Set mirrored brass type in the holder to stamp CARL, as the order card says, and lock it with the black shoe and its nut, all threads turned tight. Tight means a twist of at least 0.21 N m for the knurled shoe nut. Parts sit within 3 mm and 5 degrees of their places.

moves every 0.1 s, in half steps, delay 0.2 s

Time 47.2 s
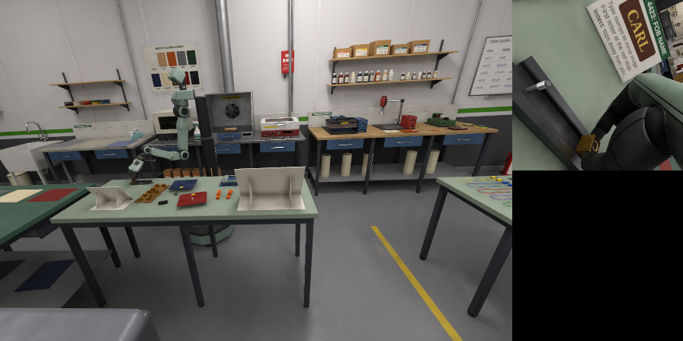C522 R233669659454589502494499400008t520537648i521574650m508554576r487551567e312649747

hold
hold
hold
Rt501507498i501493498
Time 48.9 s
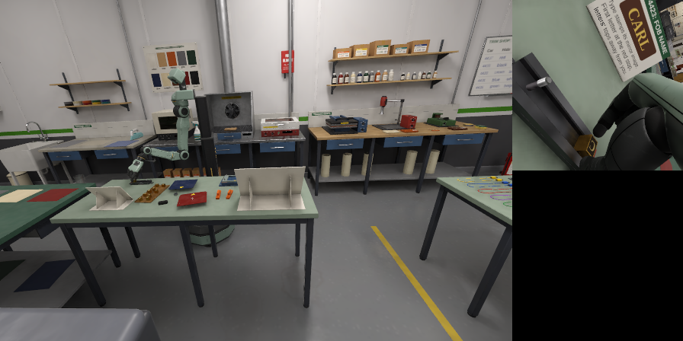C522 R233669659454589501494498400017t520532648i520582650m508553581r487550572e311649747

R513466490476504487500
R523472478465506483500m500500503r500499502
R539478463458510482500
R555482448455512479500t500499500m500500502
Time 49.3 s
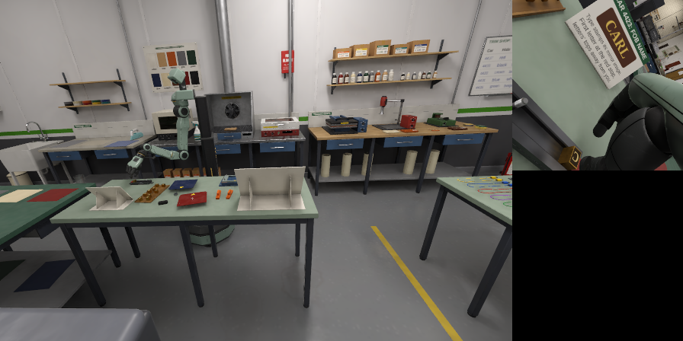C522 R235661657460591490491486401017t520532648i520582650m508554586r487549579e311648747

R567486434455514479500m499500502
R576490426460516480500m499499502
R580496422465516481500
R577498422474516481500m500499501
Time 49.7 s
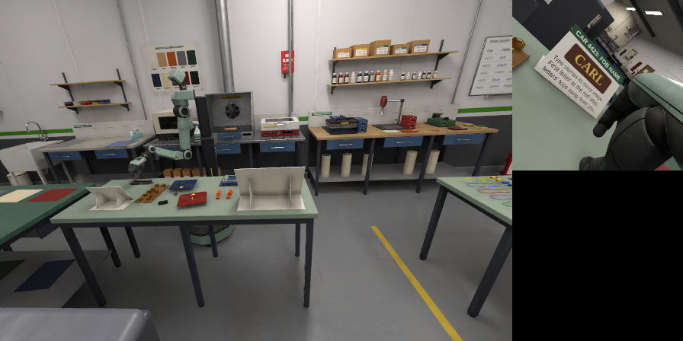C522 R248657644472589464477457413018t520531648i520582650m508554588r487548579e317650753

R574500424481516482500
R573502426488516481500
R573504426492514480500
R570504426498514477500
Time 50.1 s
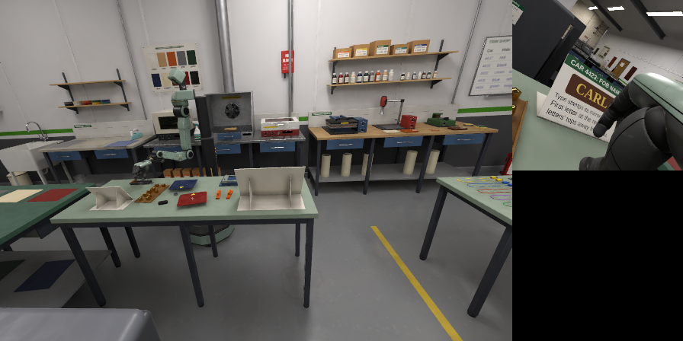C522 R265657626479585452459448425017t520531648i520582650m508552589r487548579e320650753

R566506427501516475500
R561508431506514472500
R556510437511512471500
R547512445512512469500
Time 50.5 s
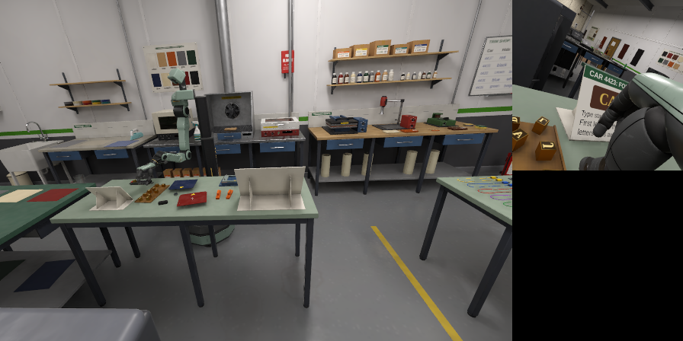C522 R281658610489588453441456432017t520531648i520582650m508552589r487548579e319648742

R541514453514510471500
R534516460515508469500
R526518467515506469500
R516518476514506471500
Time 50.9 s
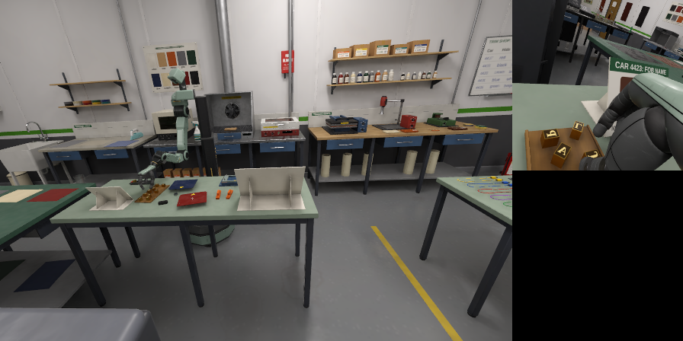C522 R292662598506593463428478434017t520531648i520582650m508552589r487548579e319644725

R509518486512506475500
R504510493506502486500
hold
hold
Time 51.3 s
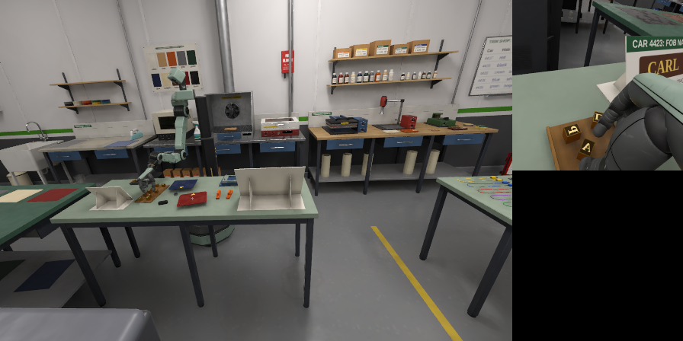C522 R296666594523593471423499437017t520531648i520582650m508552589r487548579e317639715

R497506491
R496512484
R496518487
R497522494
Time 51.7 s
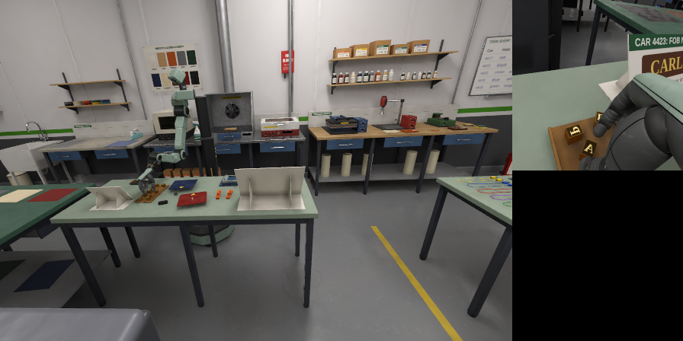C522 R296667592524593471423500436017t520531648i520582650m508552589r487548579e316639714

R500520500
R501516501
R500508500
hold
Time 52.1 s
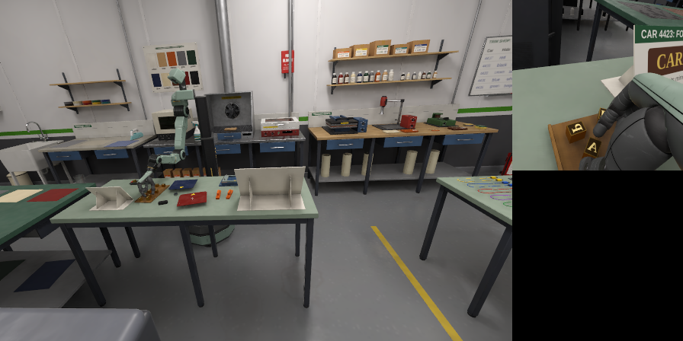C522 R295671591524593471423500436017t520531648i520582650m508552589r487548579e316638713

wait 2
Rt500501500
Rt500504500i500497500
Ri501493500
Rt500504500i501491500
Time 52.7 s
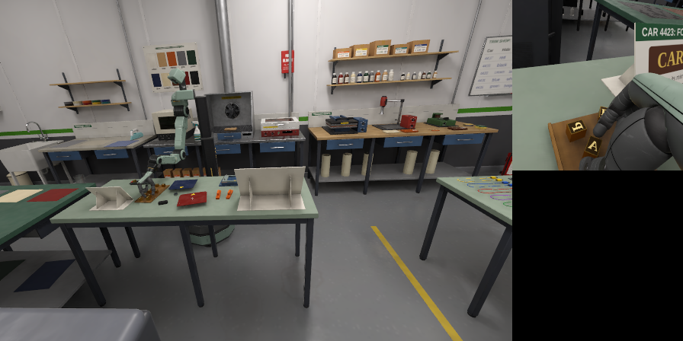C522 R295672591524593471423500436017t520531648i520582650m508552589r487548579e316638713

Rt500503500i500497500
Rt500503500i500501500
Rt500503499i500497499m500500499
Rt501508498i502490498m500500496r500500497
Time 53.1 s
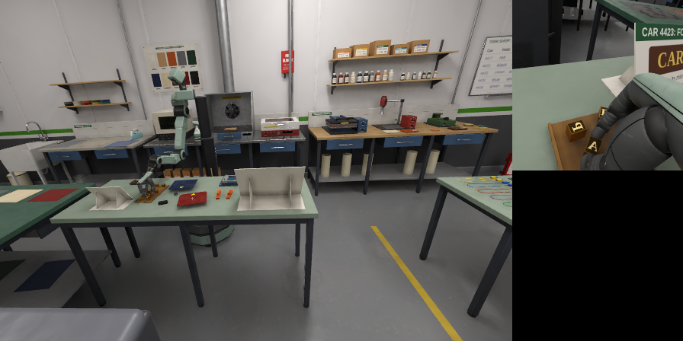C522 R295672591524593471423500436010t520535649i521576650m508552589r487548579e316638713

R500498500t501513496i502485495r500500496
R500484500i502486496m500500496
R500468500t501514496i502486496m500500496r500500496
R497458506494498505500m500500496
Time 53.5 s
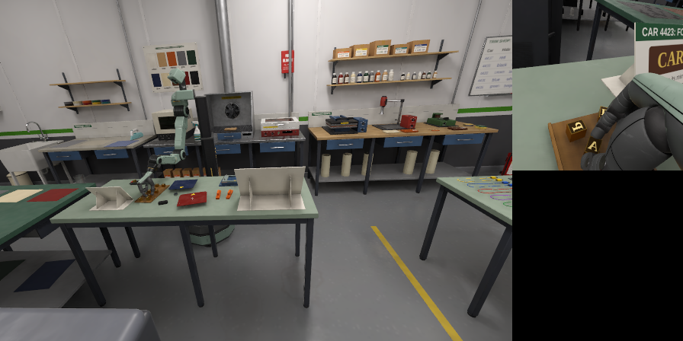C522 R295672591524593471423500436008t520536648i521574649m508553586r487548576e316638713

R491458514490494512500m500500496r500500497
R481466532484490524500m500500496r500501497
R466472549479488533500
R454478565479486539500m500500497r500501497
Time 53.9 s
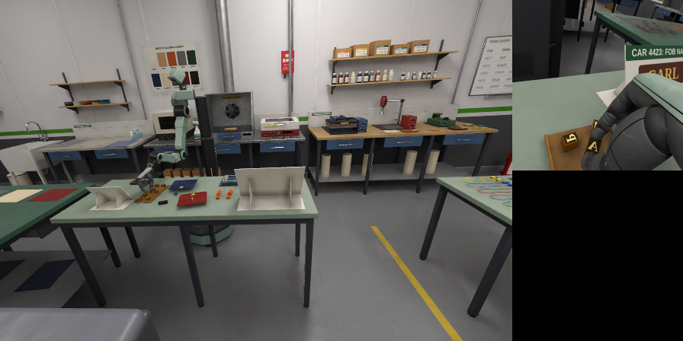C522 R293663593518592466425491434008t519536648i521574650m508553581r487548572e316639715

R445482576482486542500
R437490584485484542500i502487496m500501497r500501498
R431494587490484539500
R428496587496484534500
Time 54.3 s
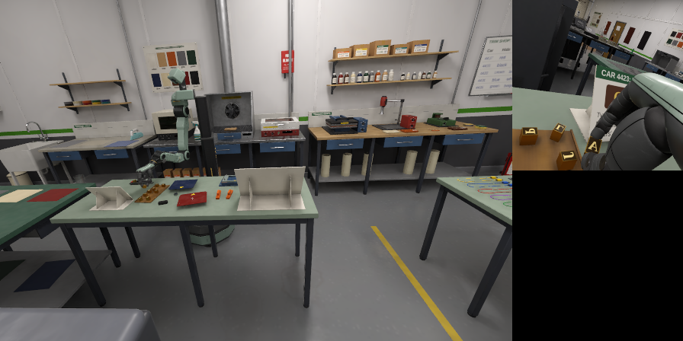C522 R282658607495589454440460430008t519536648i521574650m508553577r487549569e318647734

R430498583502484528500r500502499
R433500580509484521500
R433500577515484513500
R433502572518482505500
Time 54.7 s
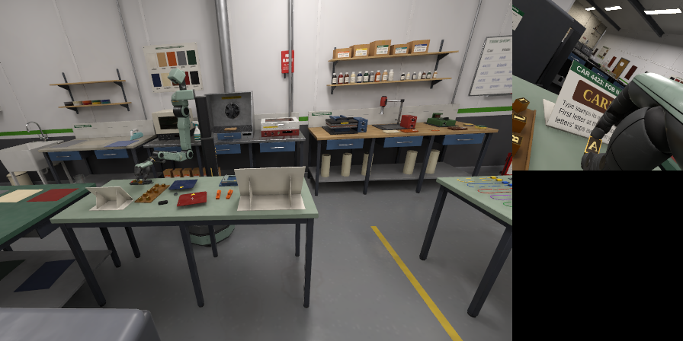C522 R266657626480585451461447424008t519536648i521574650m508554576r487551568e320650752

R434506570523480498500
R437506565526478489500
R440506556527478482500
R445510549528478474500
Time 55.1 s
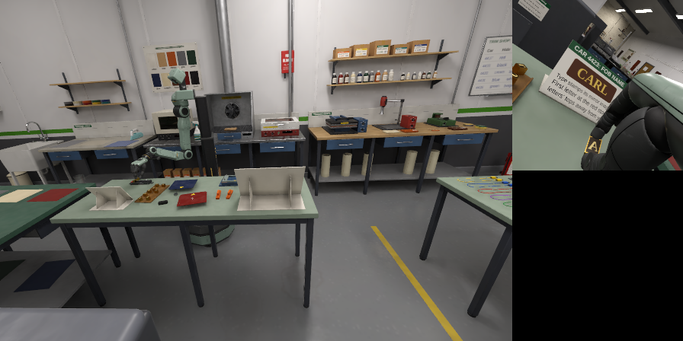C522 R252658643484591461474458413008t519536648i521574650m508554576r487552567e318650754

R451512544528478468500
R458512537528480465500
R462514530527482461500
R470516523524482461500t503514497
